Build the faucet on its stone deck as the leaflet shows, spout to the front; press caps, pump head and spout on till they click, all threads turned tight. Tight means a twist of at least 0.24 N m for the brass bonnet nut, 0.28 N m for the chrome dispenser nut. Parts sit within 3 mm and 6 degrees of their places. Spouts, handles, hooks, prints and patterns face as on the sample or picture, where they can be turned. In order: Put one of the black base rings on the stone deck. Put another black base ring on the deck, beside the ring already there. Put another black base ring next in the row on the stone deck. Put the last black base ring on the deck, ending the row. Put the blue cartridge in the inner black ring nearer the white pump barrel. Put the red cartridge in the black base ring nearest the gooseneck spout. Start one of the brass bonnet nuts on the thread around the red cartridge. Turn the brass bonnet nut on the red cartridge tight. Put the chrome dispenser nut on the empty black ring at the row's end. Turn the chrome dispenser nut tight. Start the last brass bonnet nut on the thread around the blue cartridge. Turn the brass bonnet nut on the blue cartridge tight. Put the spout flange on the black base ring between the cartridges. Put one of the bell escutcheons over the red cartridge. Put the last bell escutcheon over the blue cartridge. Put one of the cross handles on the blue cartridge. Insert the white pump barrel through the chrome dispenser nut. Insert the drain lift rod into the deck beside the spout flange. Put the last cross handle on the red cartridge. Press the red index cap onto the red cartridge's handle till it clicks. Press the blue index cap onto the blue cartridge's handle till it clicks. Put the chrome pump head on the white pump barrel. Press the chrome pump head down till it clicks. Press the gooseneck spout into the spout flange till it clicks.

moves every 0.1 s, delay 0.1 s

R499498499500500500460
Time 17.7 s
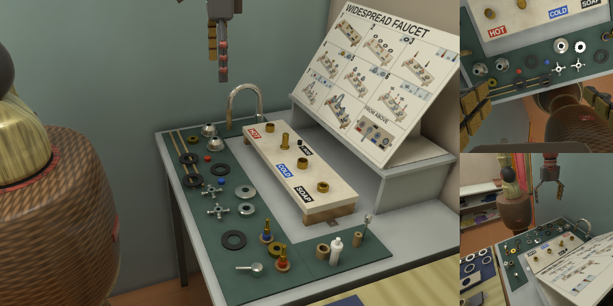C533 R494573450501600500510500401132e420445404

R499504499500499500460
R498513500500498500460
R498526500500495500500
R498538501500492500460
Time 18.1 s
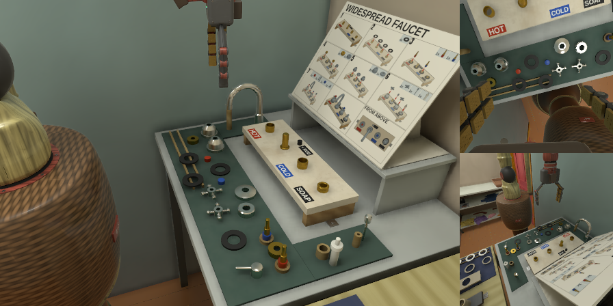C533 R494579451500600500514500401120e423446407

R497547502501490500460
R497550502501488500460
R497550502500487499468
R497550502500486499500
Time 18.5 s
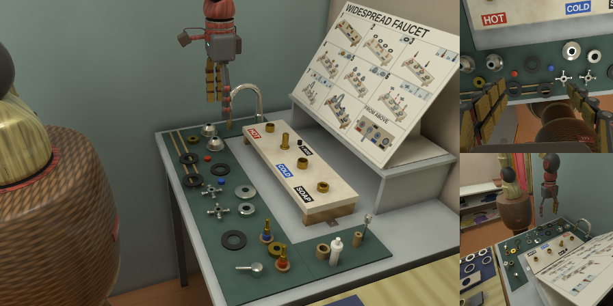C533 R494601452500600500530500405084e434454414

R496550503501486499500
R497550502501486500500
R497549502501487500500
R497547502501489499500
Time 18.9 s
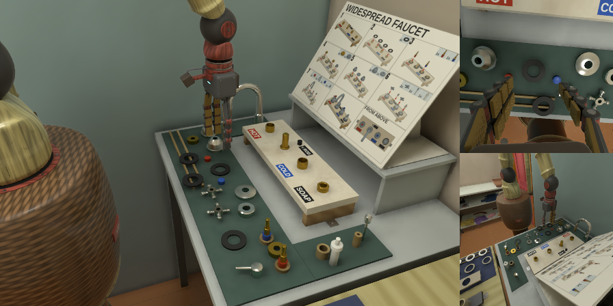C533 R493624454499600500549500413070e447466423

R498537502501492499500
R498524501501495499500
R498512500
R499504499
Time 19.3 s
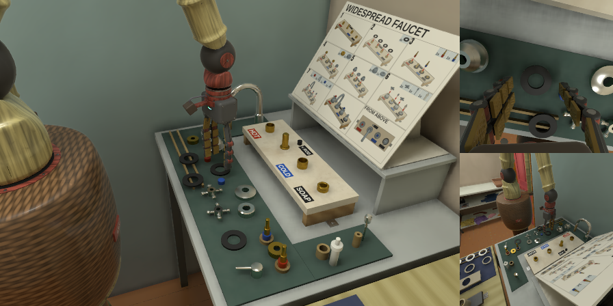C533 R492636454500600500556500417070e453474428

hold
R500498499500500500500
hold
hold
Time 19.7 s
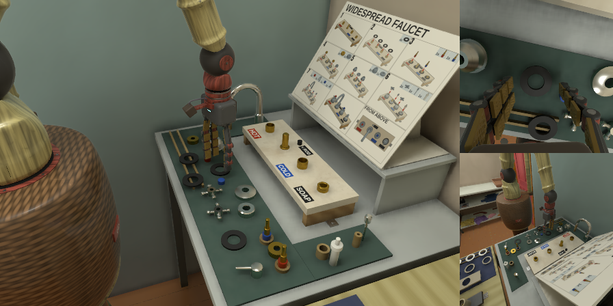C533 R492637454500600500556500417070e453474428

R500500500
R501501501
R501503501
R500504500
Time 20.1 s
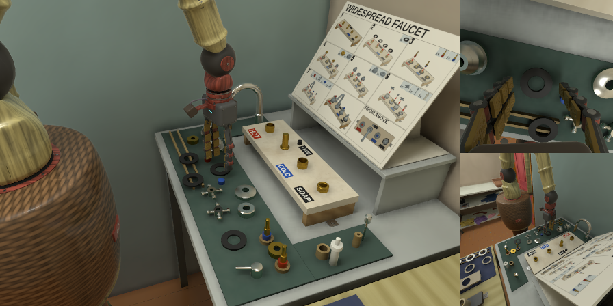C533 R493637455500600500556500417070e454474428

R499504499
R499503499
R499503499
R499504499
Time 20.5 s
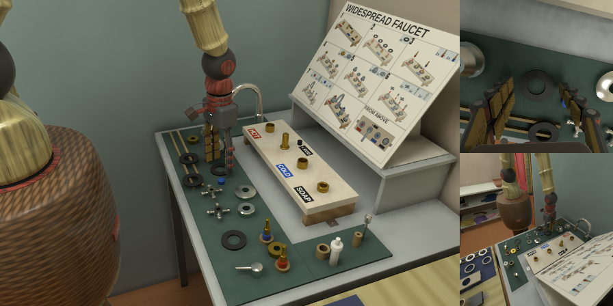C533 R493640455500600500556500417070e455476429

R499504499
R499504499
R499503499
R499502499
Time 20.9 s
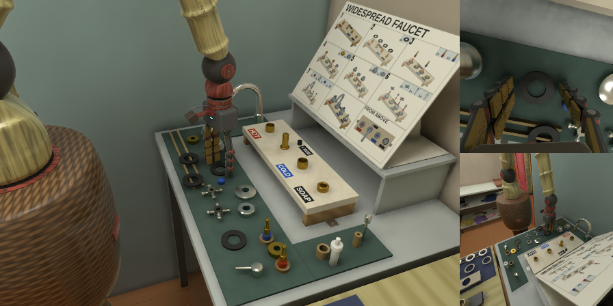C533 R493642455500600500556500417070e456478430

hold
R500500499
hold
R499498499
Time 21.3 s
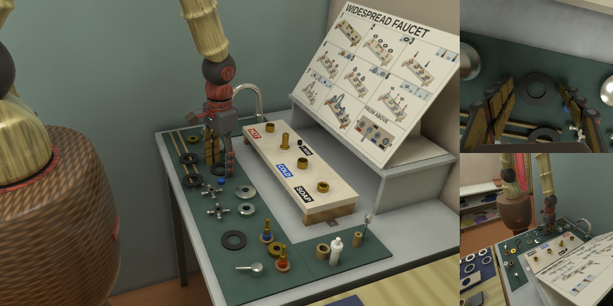C533 R493643455500600500556500417070e457479430

hold
hold
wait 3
R500498499500500500481
hold
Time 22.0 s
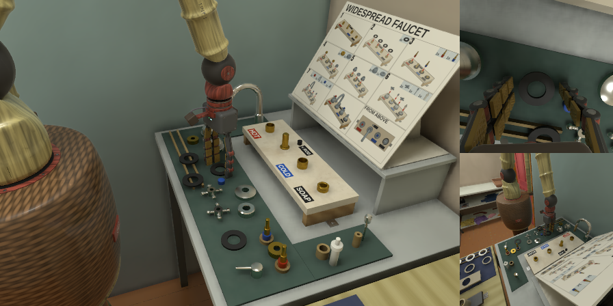C533 R493643455500600500556500417070e456478430

hold
hold
hold
hold
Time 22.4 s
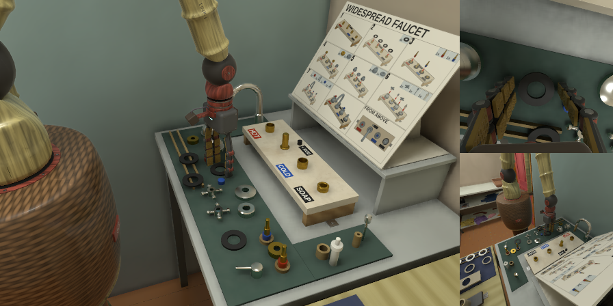C533 R493643455500600500556500417063e456478430

hold
hold
R499499499500500500495
hold
hold
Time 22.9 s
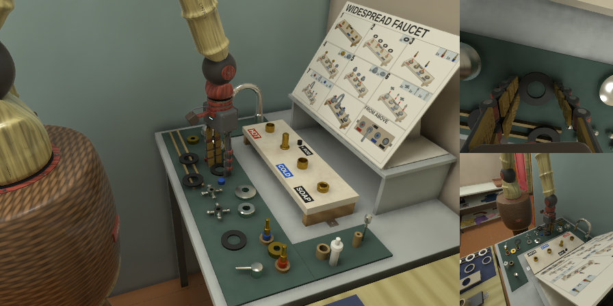C533 R493643455500600500556500417055e456478430

hold
hold
hold
R499490499
R500480500
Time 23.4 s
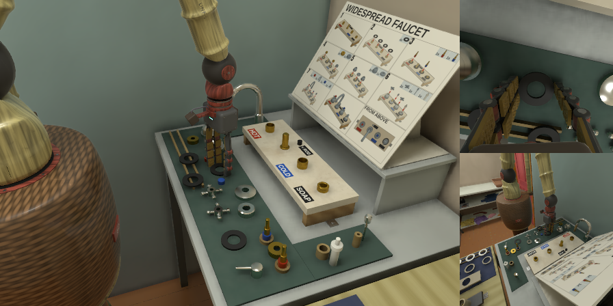C533 R493642455500600500556500417054e456477430

R508471507500501500500
R516468514500503500500
R527469523500505500500
R533474529500507500500
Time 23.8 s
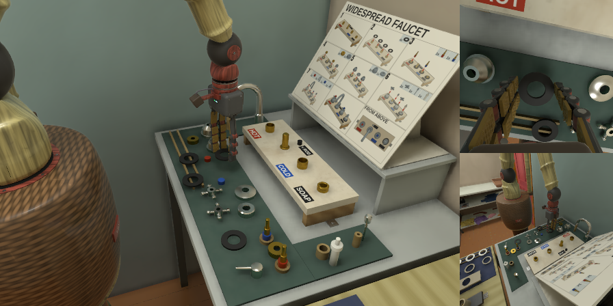C533 R498631459500600500554500416054e453473428

R536477532500509500500
R537479532500509499500
R538482532501509499500
R537485532501509499500
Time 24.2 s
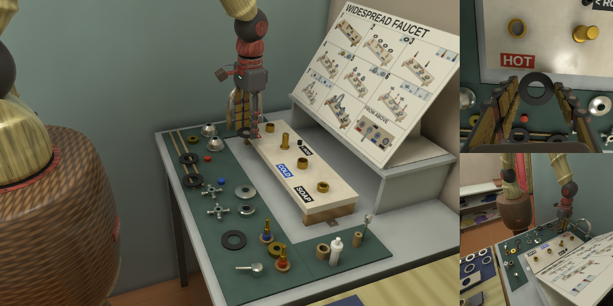C533 R516621475500600500541500409054e457475433

R534491530501507499500
R529498526500505499500
R519506516
R508509507501501499500
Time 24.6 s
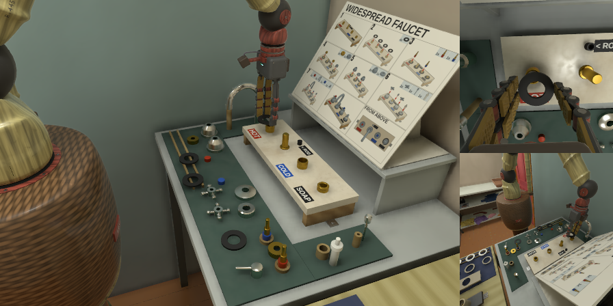C533 R528620486500600499533499406054e462482437

R501506501
hold
hold
hold
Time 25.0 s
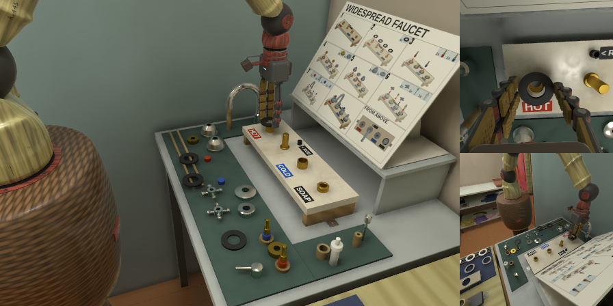C533 R529622487501600500533500406054e464485439

hold
hold
R499497499
R499496498
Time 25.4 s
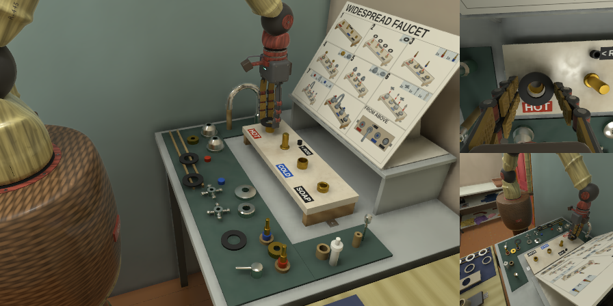C533 R530622487500600500533500406054e464485439

hold
hold
hold
R499502500
R499506500
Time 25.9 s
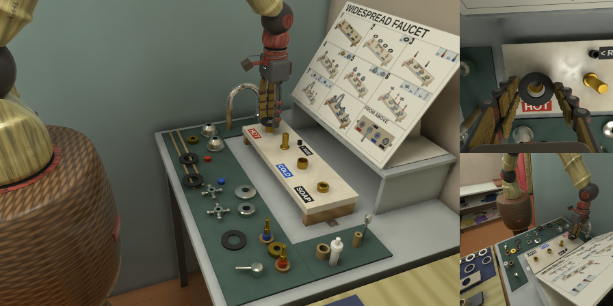C533 R530622487500600500533500406054e464485439

R499508499
R500507499
R499507499
R499508499
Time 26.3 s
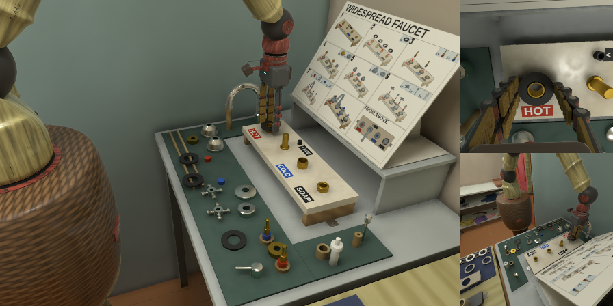C533 R530627487500600500533500406054e465487440

R499508499
R499505499
hold
hold
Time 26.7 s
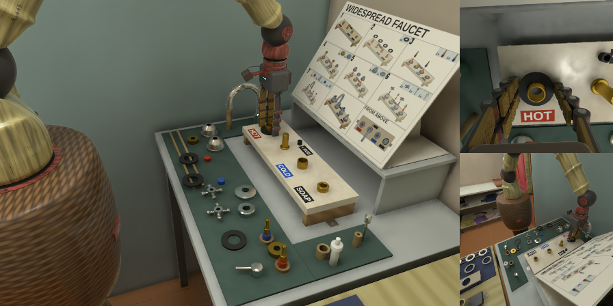C533 R530629487500600500533500406054e466489441

hold
hold
R499499499500500500512
hold
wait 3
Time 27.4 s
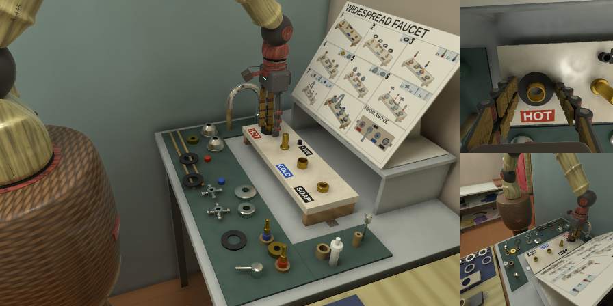C533 R530630487500600500533500406066e466489441

hold
hold
hold
R499489499
R498479498500500500504
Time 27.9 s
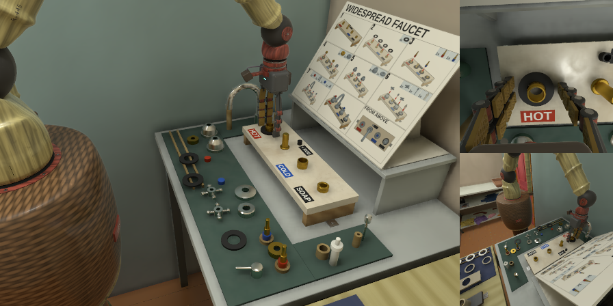C533 R530628487500600500533500406067e466488440

R493472496500498500500
R485474494500494500500
R478483492500489500500
R474494490500484500500
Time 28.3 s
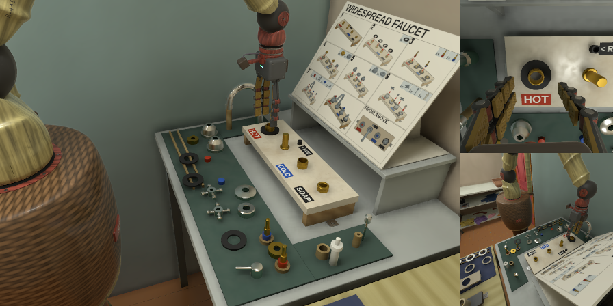C533 R524619485501600500541500409068e460480437

R474501489500482501500
R476501490500481501500
R477502490500481500500
R478503491500482500500
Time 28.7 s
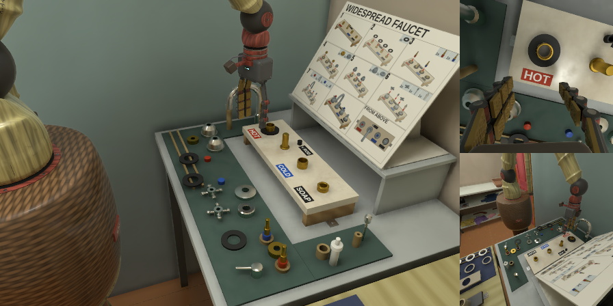C533 R514620481500600500565500424071e455475435

R479502492500482500500
R479502492500482500500
R480502492500482501500
R481502492500482501500
